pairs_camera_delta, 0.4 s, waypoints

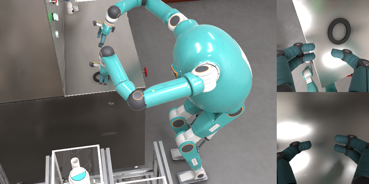R -228 -299 2134, -41 59 70, -2 -77 64, 46, tips 0 -32 130, 12 31 131, -12 31 131. L -182 -76 1937, -14 47 87, 11 -86 49, 32, tips 0 25 130, 12 -23 131, -12 -23 131. Camera 1349, -1 -72 -69

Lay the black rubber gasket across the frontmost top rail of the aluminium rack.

R: position x=+0 y=+0 z=+0 rotation rx=-0.1 ry=+0.0 rz=+0.0 grip=-1 thumb thumb_x=+0 thumb_y=+0 thumb_z=+0 index index_x=+0 index_y=+1 index_z=+0 middle middle_x=+0 middle_y=+0 middle_z=+0 | L: position x=-38 y=+5 z=+65 rotation rx=-20.3 ry=-11.5 rz=+15.0 grip=+1 thumb thumb_x=+0 thumb_y=+0 thumb_z=+0 index index_x=+0 index_y=+0 index_z=+0 middle middle_x=+0 middle_y=+0 middle_z=+0
